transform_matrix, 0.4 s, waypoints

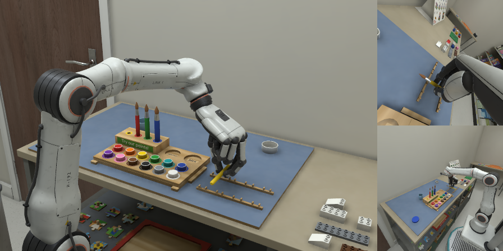R 507 -243 68, -10 1 -99, -12 -99 0, 7, tips 21 51 176, 34 79 178, 8 79 178, -14 59 82, -30 58 74. Base. Camera -509 -579 677, 84 37 -41, 41 -91 1
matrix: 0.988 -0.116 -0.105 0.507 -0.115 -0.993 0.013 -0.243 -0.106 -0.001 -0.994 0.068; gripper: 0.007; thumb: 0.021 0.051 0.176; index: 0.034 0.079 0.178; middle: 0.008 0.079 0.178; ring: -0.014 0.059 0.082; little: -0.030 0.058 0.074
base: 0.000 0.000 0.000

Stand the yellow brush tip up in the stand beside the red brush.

matrix: 0.979 -0.184 0.092 0.512 -0.178 -0.982 -0.069 -0.168 0.103 0.051 -0.993 0.105; gripper: 0.000; thumb: 0.024 0.068 0.171; index: 0.032 0.069 0.174; middle: 0.008 0.072 0.174; ring: -0.014 0.061 0.079; little: -0.031 0.059 0.073
